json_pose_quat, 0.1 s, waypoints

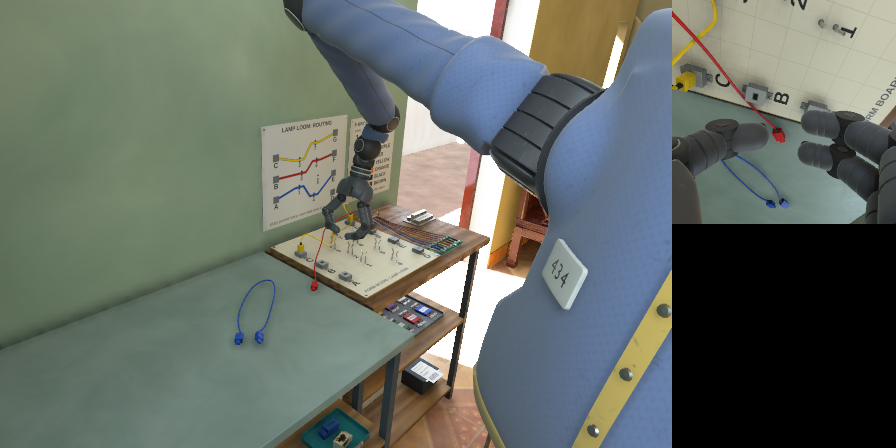R 251 -920 124, 23 17 -96, -80 59 -9, 25, tips 0 -25 159, 15 23 160, -15 23 160. Base. Camera 399 287 684, -10 -91 -40, -100 9 5
{"arm": {"position": [0.251, -0.920, 0.124], "rotation": [0.145, -0.452, 0.880, 0.022], "gripper": 0.025, "thumb": [0.000, -0.025, 0.159], "index": [0.015, 0.023, 0.160], "middle": [-0.015, 0.023, 0.160]}, "base": [0.000, 0.000, 0.000]}

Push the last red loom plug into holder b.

{"arm": {"position": [0.298, -0.864, 0.097], "rotation": [0.149, -0.352, 0.916, 0.124], "gripper": 0.027, "thumb": [0.000, -0.024, 0.159]}}
